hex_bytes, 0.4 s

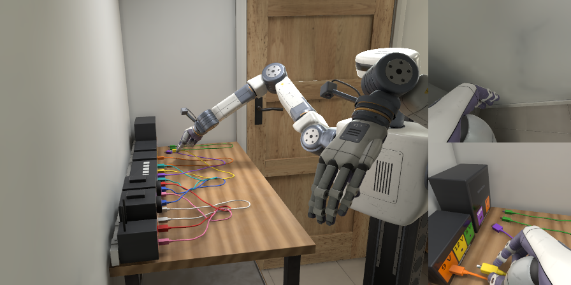R -170 484 1516, -60 80 -6, -8 1 100, 3, tips 16 33 124, 16 57 125, 7 45 63, -10 42 57, -22 41 51. L 199 273 547, 0 100 0, 77 0 64, 96, tips 15 12 123, 21 -106 124, 4 -106 125, -13 -107 122, -28 -104 102. Base. Camera 551, -1 29 96, 100 2 0

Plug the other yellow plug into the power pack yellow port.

8D49679DF843803796FF580F8617E681379B7D2800800800800800800800800800800800800800800800000800800800800800800800800800800800800800800800800800800
